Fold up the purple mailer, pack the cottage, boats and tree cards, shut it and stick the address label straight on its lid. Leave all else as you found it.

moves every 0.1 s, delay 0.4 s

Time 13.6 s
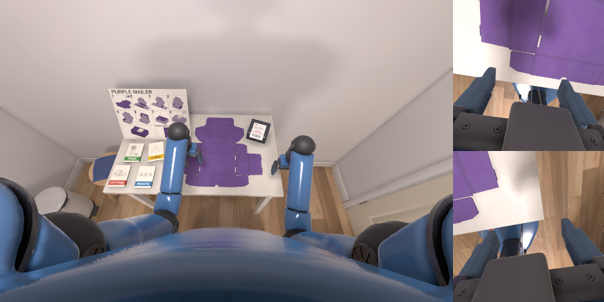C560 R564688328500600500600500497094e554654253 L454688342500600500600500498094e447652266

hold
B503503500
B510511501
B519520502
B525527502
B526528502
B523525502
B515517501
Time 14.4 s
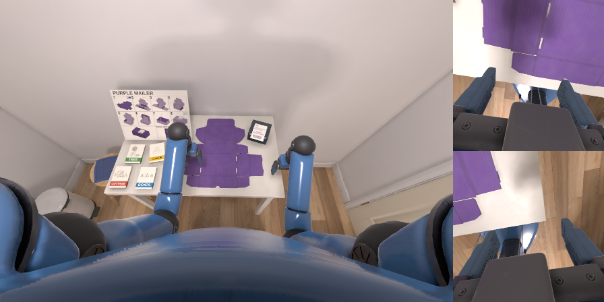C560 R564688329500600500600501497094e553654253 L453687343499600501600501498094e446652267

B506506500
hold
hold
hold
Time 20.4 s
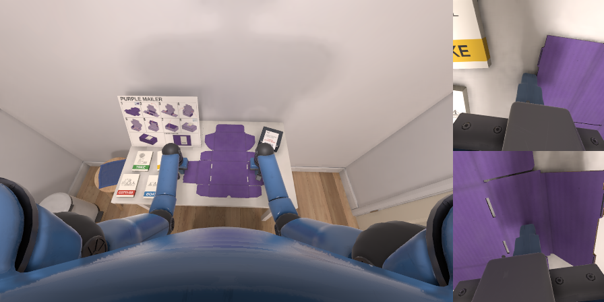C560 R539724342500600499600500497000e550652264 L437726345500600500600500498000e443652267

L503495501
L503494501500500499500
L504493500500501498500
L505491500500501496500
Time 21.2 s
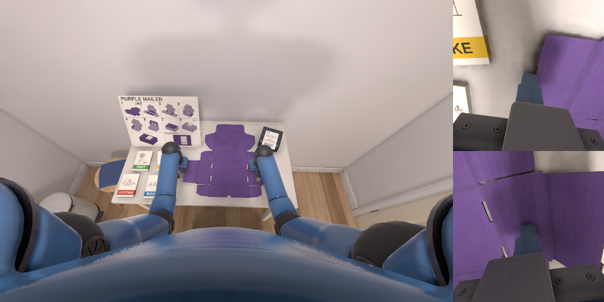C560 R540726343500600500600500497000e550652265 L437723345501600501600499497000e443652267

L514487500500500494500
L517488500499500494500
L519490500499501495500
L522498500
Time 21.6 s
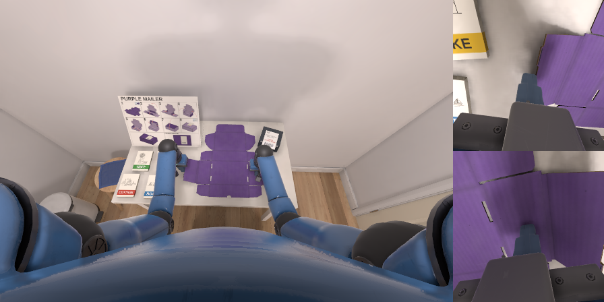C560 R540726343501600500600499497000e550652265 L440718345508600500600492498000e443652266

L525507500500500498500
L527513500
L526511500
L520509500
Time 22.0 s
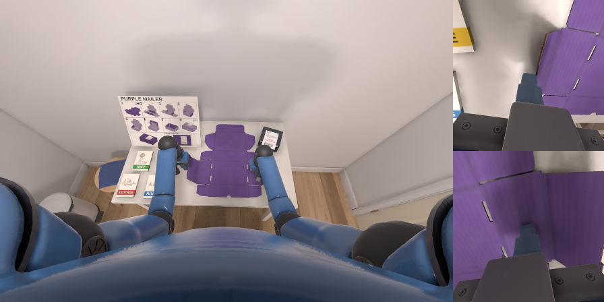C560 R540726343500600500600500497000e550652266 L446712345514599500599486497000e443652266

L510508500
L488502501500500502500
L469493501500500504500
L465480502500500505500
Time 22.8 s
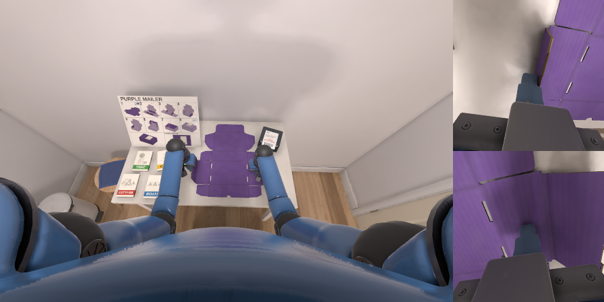C560 R539726343500600500600500497000e550652265 L449715345511599500599489497000e445652265

L500500502
R500502501501500500500 L502500504500500501500
R500490509503500500500 L512498516503500503500
R501477520505500500500 L522496530506500505500
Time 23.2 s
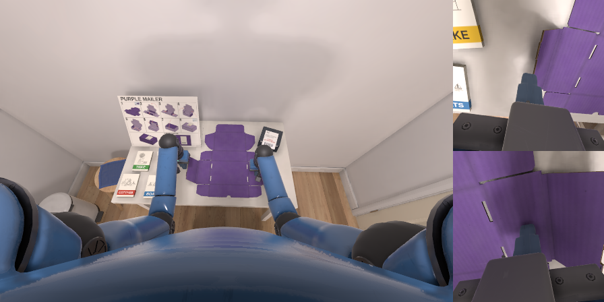C560 R539726343500600500600500497000e550652265 L444708345507600500600493497000e444652265

R503478530506500500500 L523497537507500505500
R504488537506500500500 L520501539507500503500
R505495540506500500500 L515509536506500501500
R508499538505500500500 L509517530504500500500
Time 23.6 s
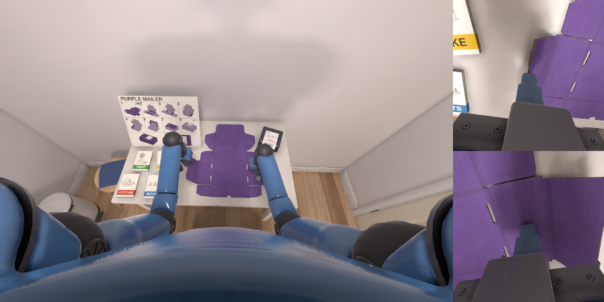C560 R539723345500600503600500497000e550652265 L447707350504600504600496497000e445652267

R519506524503500500500 L503529517503500499500
R526512510 L500537506
R519515502501500500500 L499530499
R507513500 L499517498
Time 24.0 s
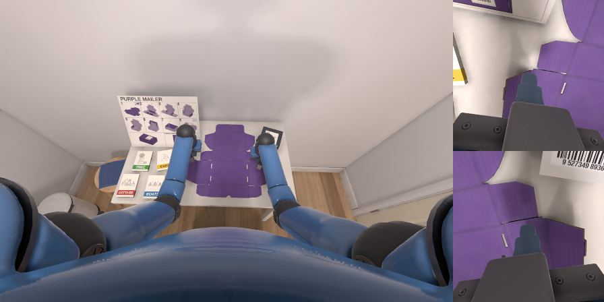C560 R541718361500599512600500497000e549649274 L455710366500599512600501497000e447649278

R500507499 L499508499
hold
hold
R500500500
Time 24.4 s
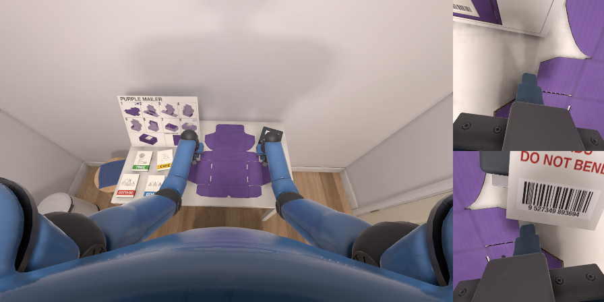C560 R549723366500599514600500497000e551646280 L455723369500599514600500497000e448646283

R500501500 L501500499
R499504501 L502504500499499500500
R497506503500499500500 L503507500
R496505503 L504504501
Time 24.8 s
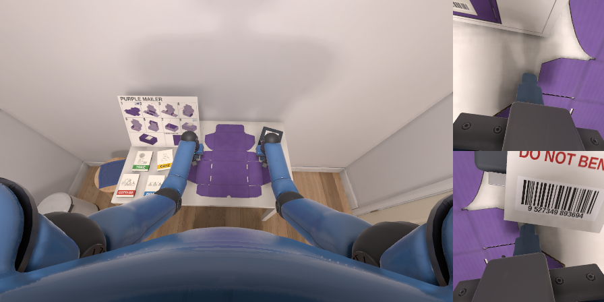C560 R549724366500599514600500497000e552646280 L455724369501599514600500497000e448646283

R495502501 L504501500
R495502500 L503501500
R495501500
R495499500 L502501500500500500500
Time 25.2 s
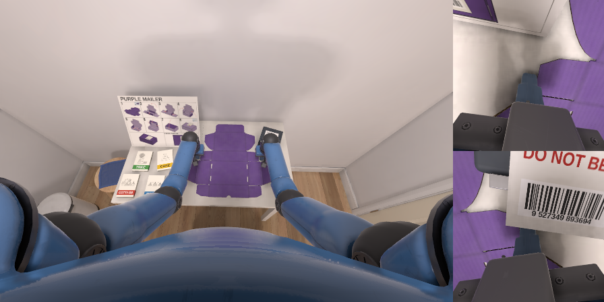C560 R548726367500599514600500498000e551646282 L456726369500599514600500498000e448646285

R496497500 L502501500
R496495500
R495493500500500503500
R494492500500500505500
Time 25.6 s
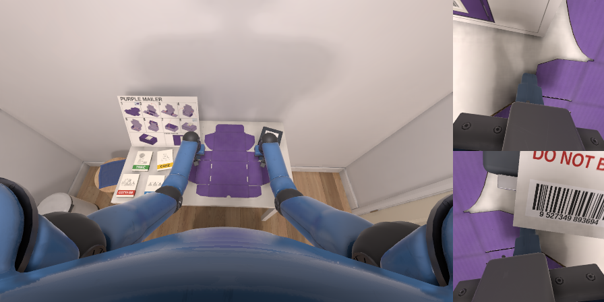C560 R547726367501599514600499498000e550645283 L457726369500599514600501498000e449645285

R494491500500500505500
R492489500500500506500
R491489500500500506500
R488489500500500506500
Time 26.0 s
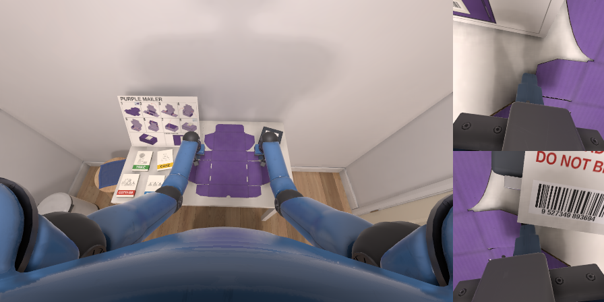C560 R547724367499599514600501498000e551646282 L457726369499599514600501498000e449645285

R486489500500500506500
R483493499500500507500
R479498500500500508500
R472501500500500509500
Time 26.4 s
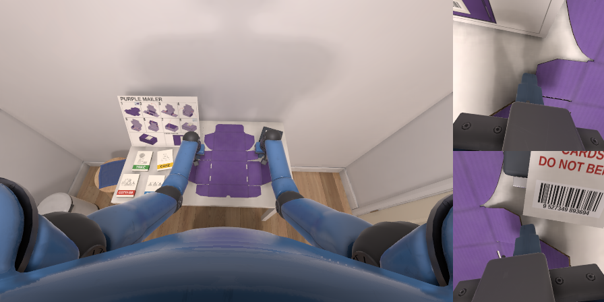C560 R545719368493599514600507498000e551646281 L456726369499599514600501498000e449645285

R467499501501500509500
R463504501500500509500
R462510500500500509500
R469516501501500508500
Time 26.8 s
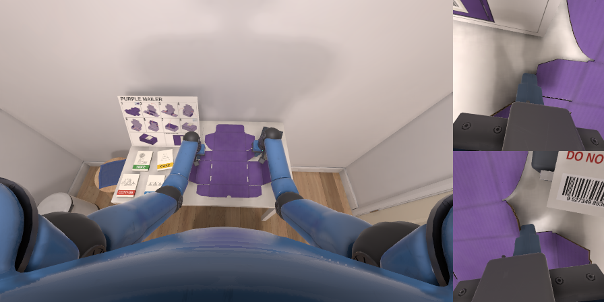C560 R537716368483598514598517498000e551647280 L457726369499599514600501498000e449645285

R479519501500500506500
R490516500500500503500
R498511500
R500506500 L503501500
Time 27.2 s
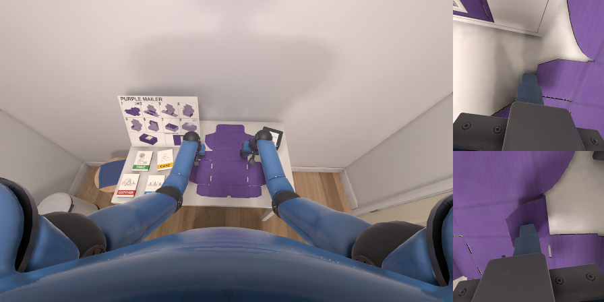C560 R521719368470594515595530498000e548646281 L457726369500599514600501498000e449645285

L504501500
L504499500
L504496500
L505494500500500498500
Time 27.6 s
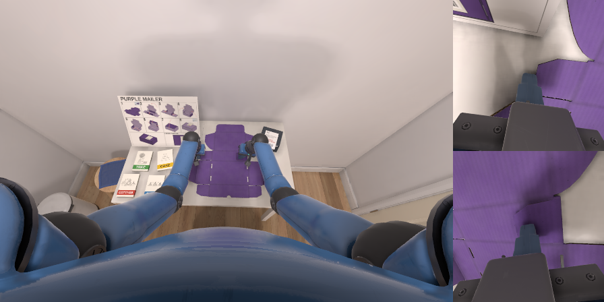C560 R517724368467593515594534498000e547645284 L457726370500599514600501498000e449645286

L505494500500500497500
L506493501499500496500
L506491501499500495500
L508490501500501494500
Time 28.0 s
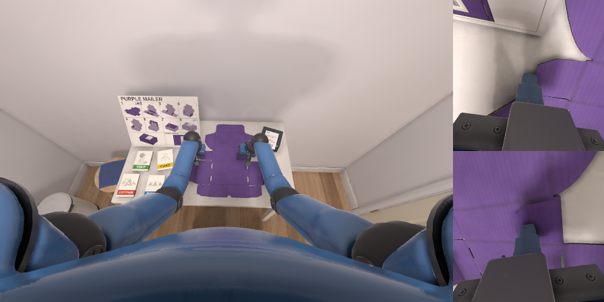C560 R518724368467593515594534498000e547645284 L458725369499599514600501498000e449646285

L510490501500501494500
L512489500500500494500
L514490500500500494500
L517494500499500493500
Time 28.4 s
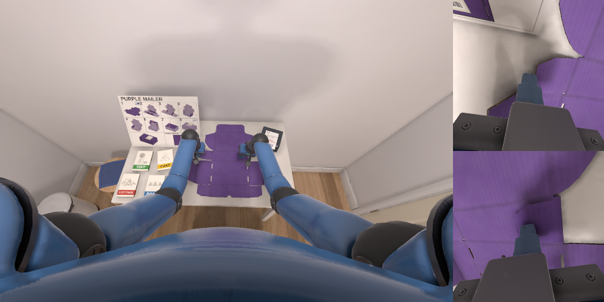C560 R518724368467593515594534498000e547645285 L459721369504599514600496498000e449646284

L521498500499500492500
L529501500499500491500
L534500501500500491500
L537504500500500491500
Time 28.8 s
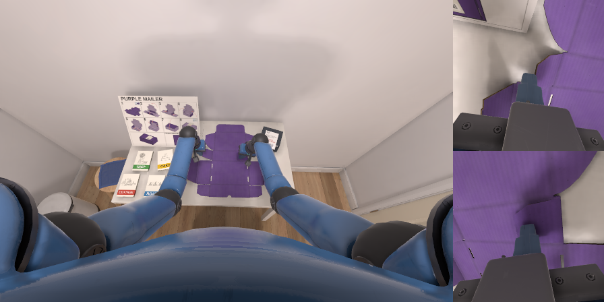C560 R518724369467593515594534498000e547645285 L462715370511598514599489498000e448647283

L537510499500500491500
L530517500500500492500
L521520501500500495500
L510517501500500497500
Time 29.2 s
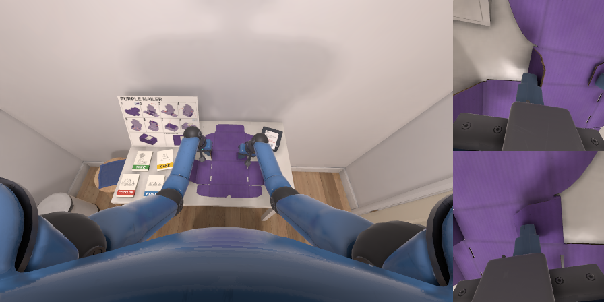C560 R517724368467593515594534498000e547645284 L475715369524596513597476498000e450646283

L503511501
L499506501
R500504500 L499503501
R504495499499500498500 L495494501499500502500
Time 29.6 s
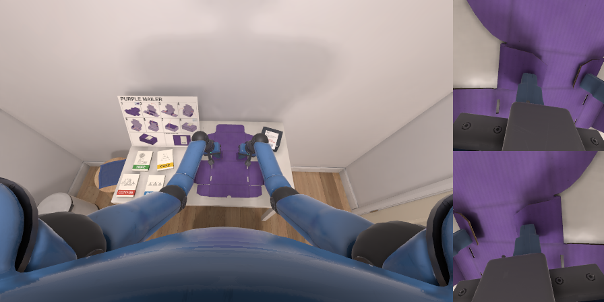C560 R517724368467593515594534498000e547645285 L487723369533593513594467498000e452645286

R509485499499500495500 L490485501499500505500
R519479500500500492500 L481479501501500509500
R528480499500500488500 L472479500501500512500
R534486498500500486500 L466486499500500514500
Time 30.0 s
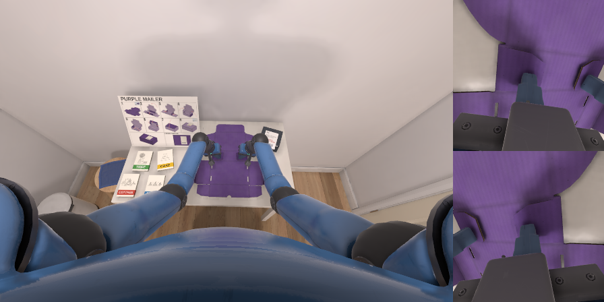C560 R518723368467593515594534498000e547644285 L487723369534593513594466498000e453644287

R533493499500500487500 L467493500500500513500
R521498500500500492500 L480498501500500508500
L493500501
R501501500
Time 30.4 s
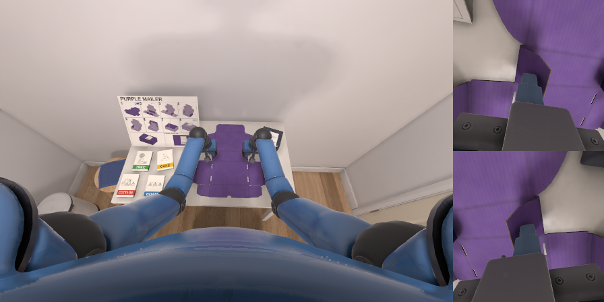C560 R527715368481597514598520498000e548646281 L478715369520597513598480498000e452646283

hold
hold
hold
R505503478497500495500 L493503479498500505500
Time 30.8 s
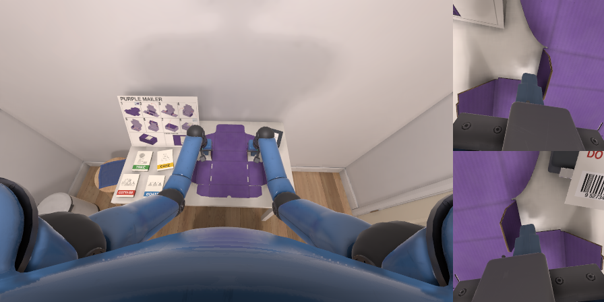C560 R535714367490598514599510498000e549646280 L470714369510599513599490498000e451646282

R510506457495500491500 L487506458496500509500
R510506449496500493500 L488506449497500507500
R507504448498500496500 L491504449498500504500
R505503449 L493504449
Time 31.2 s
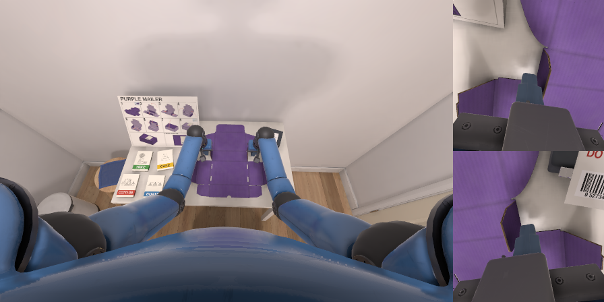C560 R535714366491599514600509498000e549646280 L470714368509599513600491498000e451646283

R505504451 L493504451
R505505452 L493504453
R506505455 L491505455
R517509464 L481509464
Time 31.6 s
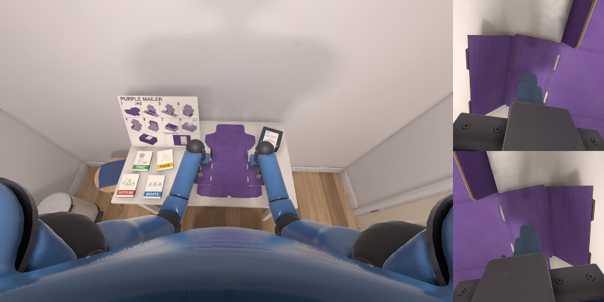C560 R539717344501600509600500498000e550652263 L465717346500600509600500498000e449652266

R526513474 L474512475
R518514487 L482514487
R506513497 L494514497
R500508501 L499508502
